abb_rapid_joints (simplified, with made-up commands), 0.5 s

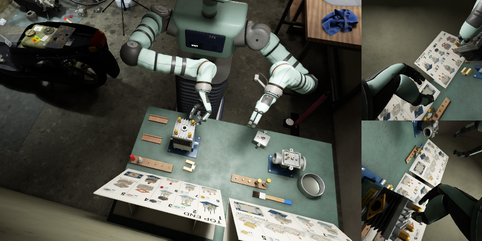R joints 112 31 -82 111 70 -108 67, 534 43 204, 70 -48 -54, 56 83 0, 12, tips 13 22 104, 13 57 105, 6 36 62. L joints 39 64 6 132 84 -93 60, 508 260 241, 41 -13 -90, -86 26 -43, 37, tips 12 -14 105, 17 -64 105, 4 -64 106. Torso joints 185. Base. Camera 933 93 969, -45 -12 -89, -24 97 -1
T_ROB_R: MoveAbsJ [111.8,31.0,-82.5,110.6,70.5,-108.2,67.2], v10, fine, tool0;
T_ROB_R: g_MoveTo 12.4;
T_ROB_R: Set_thumb [12.9,21.7,104.5];
T_ROB_R: Set_index [12.8,57.0,105.0];
T_ROB_R: Set_middle [5.7,36.4,62.2];
T_ROB_L: MoveAbsJ [38.7,63.8,6.2,131.6,84.3,-92.7,60.1], v10, fine, tool0;
T_ROB_L: g_MoveTo 37.2;
T_ROB_L: Set_thumb [12.4,-14.3,104.8];
T_ROB_L: Set_index [17.2,-64.1,105.5];
T_ROB_L: Set_middle [3.6,-64.2,105.5];
Set_torso [185.1];
Set_base [0.0,0.0,0.0];

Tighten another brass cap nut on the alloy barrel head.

T_ROB_R: MoveAbsJ [108.1,44.3,-75.6,112.6,63.2,-85.1,40.5], v150, fine, tool0;
T_ROB_R: g_MoveTo 12.6;
T_ROB_R: Set_thumb [12.9,21.1,104.4];
T_ROB_R: Set_index [13.1,57.3,104.9];
T_ROB_R: Set_middle [5.7,36.5,62.3];
T_ROB_L: MoveAbsJ [38.7,63.7,6.2,131.6,84.2,-92.7,60.1], v10, fine, tool0;
T_ROB_L: g_MoveTo 37.1;
T_ROB_L: Set_thumb [12.3,-14.3,104.8];
T_ROB_L: Set_index [17.2,-64.2,105.4];
T_ROB_L: Set_middle [3.6,-64.3,105.5];
